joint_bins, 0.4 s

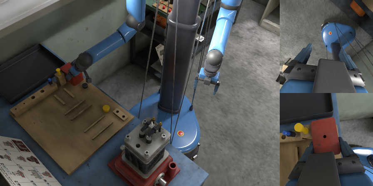R joints 33 -7 85 -35 -72 85, 286 -495 848, -18 -53 -83, -95 32 0, 78. L joints 1 -44 123 0 -79 -1, 161 216 892, 0 0 -100, 0 -100 0, 94. Torso joints 836. Base. Camera 1188 216 2040, -59 -21 -78, -35 93 2

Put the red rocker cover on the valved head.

89 96 182 130 99 131 185 126 128 128 128 128 130 255 128 128 128 128
